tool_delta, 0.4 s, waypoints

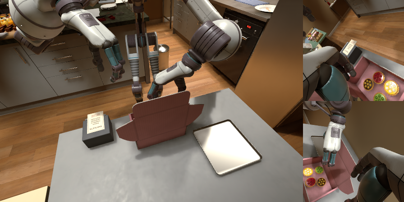R -154 253 387, -6 100 -7, 79 0 -61, 58, tips 22 19 154, 30 97 155, 6 97 155. L 42 407 386, 1 98 -19, 100 -2 -8, 56, tips 22 -20 153, 30 -96 155, 6 -97 154. Base. Camera 610, -4 72 69, 100 6 0

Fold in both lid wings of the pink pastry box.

R491527521498497466497t500501500i500499500m500499500 L486572453495501533499t500500500i500500500m499499500 B500500500
